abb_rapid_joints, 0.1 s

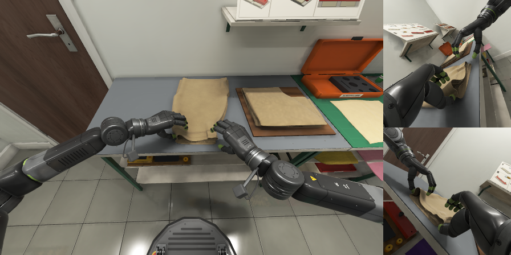R joints 49 62 -70 141 -17 -45 77, 441 -95 50, 57 35 -74, 64 38 67, 50, tips 15 15 125, 21 80 126, 4 80 125, -13 80 121, -27 82 110. L joints 57 52 -61 115 83 -25 -20, 484 47 32, 24 -51 -83, -36 74 -56, 40, tips 15 -21 124, 21 -75 125, 4 -76 125, -12 -73 122, -27 -75 109. Torso joints 171. Base. Head 0 41. Camera 166 0 464, 62 0 -79, 0 -100 0
T_ROB_R: MoveAbsJ [49.5,61.9,-69.8,141.1,-17.2,-44.8,77.2], vmax, fine, tool0;
T_ROB_R: g_MoveTo 50.1;
T_ROB_R: Set_thumb [14.9,14.6,124.6];
T_ROB_R: Set_index [20.9,79.8,125.6];
T_ROB_R: Set_middle [4.1,79.7,125.3];
T_ROB_R: Set_ring [-12.8,80.5,121.2];
T_ROB_R: Set_little [-27.3,82.0,109.5];
T_ROB_L: MoveAbsJ [57.4,51.8,-60.7,115.4,83.5,-24.9,-19.9], vmax, fine, tool0;
T_ROB_L: g_MoveTo 40.1;
T_ROB_L: Set_thumb [15.1,-20.7,123.9];
T_ROB_L: Set_index [20.8,-75.4,124.8];
T_ROB_L: Set_middle [4.2,-76.1,125.0];
T_ROB_L: Set_ring [-12.2,-73.1,121.7];
T_ROB_L: Set_little [-27.3,-75.5,109.3];
Set_torso [170.8];
Set_base [0.0,0.0,0.0];
Set_head [-0.1,41.3];

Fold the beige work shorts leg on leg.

T_ROB_R: g_MoveTo 50.6;
T_ROB_R: Set_thumb [15.0,14.6,124.6];
T_ROB_R: Set_index [20.9,80.0,125.6];
T_ROB_R: Set_middle [4.1,79.4,124.6];
T_ROB_R: Set_ring [-12.9,80.3,121.2];
T_ROB_L: g_MoveTo 39.4;
T_ROB_L: Set_thumb [15.0,-20.5,124.8];
T_ROB_L: Set_index [20.8,-74.3,125.1];
T_ROB_L: Set_middle [4.2,-73.9,125.1];
T_ROB_L: Set_ring [-13.2,-72.9,121.7];
T_ROB_L: Set_little [-27.3,-75.2,108.3];
Set_base [-0.2,-0.1,0.0];
Set_head [0.0,41.3];
